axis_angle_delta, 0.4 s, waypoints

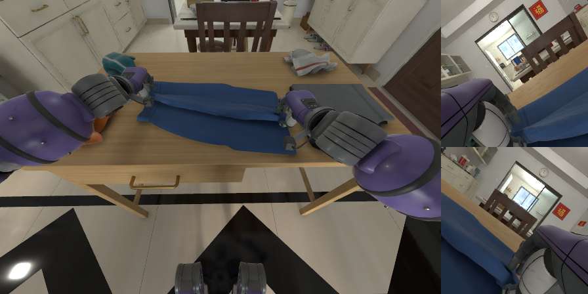R 546 -184 799, 48 2 -88, 88 6 48, 23, tips 15 28 124, 21 65 125, 4 66 125, -12 66 122. L 659 235 800, 48 1 -88, -88 -2 -48, 22, tips 15 -28 125, 21 -64 125, 4 -64 125, -12 -65 122. Base. Head 0 54. Camera 205 0 1118, 58 0 -81, 0 -100 0

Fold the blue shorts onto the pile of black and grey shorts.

right position: -0.5 0.0 0.0; rotation: -0.04 0.98 0.19 6.6; gripper: 3.6; thumb: 0.0 -0.7 0.0; index: 0.0 0.7 0.0; middle: 0.0 0.7 0.0; ring: 0.0 0.7 0.0
left position: -0.5 0.0 0.1; rotation: 0.01 1.00 0.00 6.3; gripper: 3.4; thumb: 0.1 0.5 0.0; index: 0.0 -0.7 0.0; middle: 0.0 -0.7 0.0; ring: 0.0 -0.6 0.0
